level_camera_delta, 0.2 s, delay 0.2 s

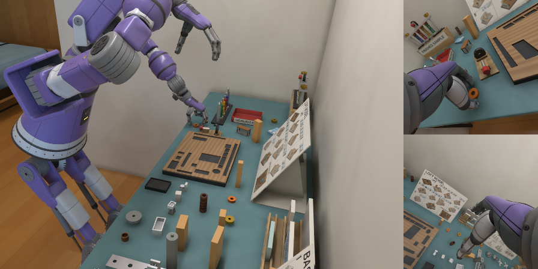R 0 248 972, 0 100 0, 96 0 -27, 96, tips 15 -12 123, 21 106 124, 4 106 125, -13 107 122. L 13 733 1486, 0 100 -1, -100 0 1, 39, tips 15 -20 124, 24 -73 125, 7 -73 125, -10 -40 66. Base. Camera 1552, 3 47 88, 100 -6 0

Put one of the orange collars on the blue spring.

R500500500 L500503500500500500488t500491500i500507500m500508500r500500500 B500500500
